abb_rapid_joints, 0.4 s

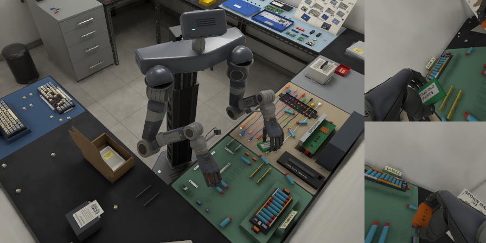R joints 41 28 -67 124 4 -88 36, 466 -108 972, 22 9 -97, 98 2 22, 57, tips 15 11 124, 20 84 126, 4 83 125, -12 78 122, -28 80 109. L joints 51 11 -39 134 21 -94 -8, 417 223 982, 21 -3 -98, -97 14 -21, 49, tips 15 -13 124, 21 -77 126, 4 -76 125, -13 -77 122, -28 -73 109. Torso joints 589. Base. Camera 979 -530 2075, -59 29 -75, 41 91 3
T_ROB_R: MoveAbsJ [40.8,27.6,-66.5,123.9,4.1,-88.3,36.0], vmax, fine, tool0;
T_ROB_R: g_MoveTo 57.1;
T_ROB_R: Set_thumb [15.1,11.4,124.3];
T_ROB_R: Set_index [20.1,83.8,125.6];
T_ROB_R: Set_middle [3.9,83.2,125.4];
T_ROB_R: Set_ring [-12.5,78.4,121.7];
T_ROB_R: Set_little [-27.7,80.0,109.1];
T_ROB_L: MoveAbsJ [51.3,11.2,-38.6,133.8,20.7,-93.6,-7.5], vmax, fine, tool0;
T_ROB_L: g_MoveTo 49.2;
T_ROB_L: Set_thumb [15.1,-12.6,124.4];
T_ROB_L: Set_index [21.3,-77.0,125.8];
T_ROB_L: Set_middle [4.2,-76.5,125.0];
T_ROB_L: Set_ring [-12.8,-76.9,121.6];
T_ROB_L: Set_little [-27.7,-73.1,109.4];
Set_torso [589.3];
Set_base [0.0,0.0,0.0];

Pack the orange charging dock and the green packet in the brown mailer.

T_ROB_R: MoveAbsJ [41.0,27.4,-66.7,124.4,4.0,-88.5,35.8], vmax, fine, tool0;
T_ROB_R: g_MoveTo 42.1;
T_ROB_R: Set_thumb [15.5,29.5,122.2];
T_ROB_R: Set_index [19.8,75.8,125.3];
T_ROB_R: Set_middle [4.1,74.9,124.1];
T_ROB_R: Set_ring [-12.1,77.1,121.6];
T_ROB_R: Set_little [-27.7,79.8,109.1];
T_ROB_L: MoveAbsJ [51.4,11.0,-38.6,134.3,20.6,-93.8,-7.6], vmax, fine, tool0;
T_ROB_L: g_MoveTo 34.2;
T_ROB_L: Set_thumb [15.2,-22.8,123.4];
T_ROB_L: Set_index [21.2,-72.0,125.3];
T_ROB_L: Set_middle [4.4,-71.5,123.9];
T_ROB_L: Set_ring [-12.9,-76.5,121.5];
T_ROB_L: Set_little [-27.7,-73.5,109.4];
Set_base [-7.7,-3.1,-3.3];
